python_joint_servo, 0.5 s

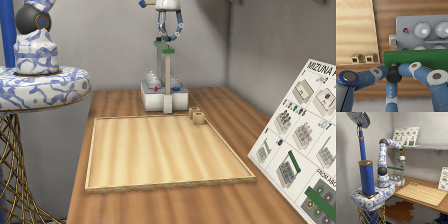R joints -41 26 -46 96 20 67 -67, 513 46 289, 0 0 -100, 55 84 0, 18, tips 0 -15 146, 17 10 146, -15 8 146. Torso joints 585. Base. Camera 315 -1283 394, 14 95 -28, 99 -15 0
arm.servo_j([-0.714, 0.450, -0.806, 1.680, 0.345, 1.161, -1.172])
arm.gripper.move(0.018)
arm.move_thumb(0.000, -0.015, 0.146)
arm.move_index(0.017, 0.010, 0.146)
arm.move_middle(-0.015, 0.008, 0.146)
torso.move(0.585)
base.move(0.000, 0.000, 0.000)

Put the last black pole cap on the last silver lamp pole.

arm.servo_j([-0.698, 0.470, -0.781, 1.732, 0.373, 1.083, -1.194])
arm.gripper.move(0.004)
arm.move_thumb(0.000, -0.005, 0.142)
arm.move_index(0.003, 0.005, 0.139)
arm.move_middle(-0.001, 0.002, 0.139)
